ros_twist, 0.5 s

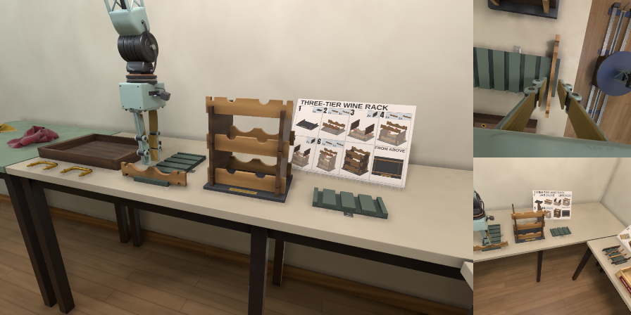R 733 14 97, 0 0 -100, -100 -1 0, 32. Base. Camera 80 -531 377, 89 32 -33, 34 -94 1

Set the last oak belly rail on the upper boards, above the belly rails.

twist: {linear: {x: 0.000, y: -0.001, z: -0.092}, angular: {x: 0.00, y: 0.00, z: 0.00}}
gripper: {position: 0.032}
cmd_vel: {linear: {x: 0.000, y: 0.000}, angular: {z: 0.000}}
